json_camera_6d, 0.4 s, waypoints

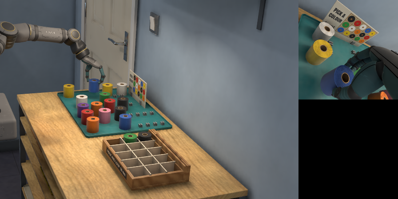R -244 -85 2216, -7 93 35, 98 14 -17, 42, tips 13 11 105, 18 65 105, 3 65 105. Base. Camera 803, 7 -93 -35
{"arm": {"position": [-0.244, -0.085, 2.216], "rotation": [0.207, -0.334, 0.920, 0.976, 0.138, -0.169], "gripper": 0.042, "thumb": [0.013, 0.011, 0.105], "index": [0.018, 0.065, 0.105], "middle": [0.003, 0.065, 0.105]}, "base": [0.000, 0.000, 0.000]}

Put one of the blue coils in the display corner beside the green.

{"arm": {"position": [-0.203, -0.061, 2.053], "rotation": [0.271, -0.321, 0.907, 0.960, 0.160, -0.231], "gripper": 0.027, "thumb": [0.014, 0.028, 0.102], "index": [0.017, 0.054, 0.103], "middle": [0.003, 0.059, 0.104]}, "base": [0.000, 0.000, 0.000]}
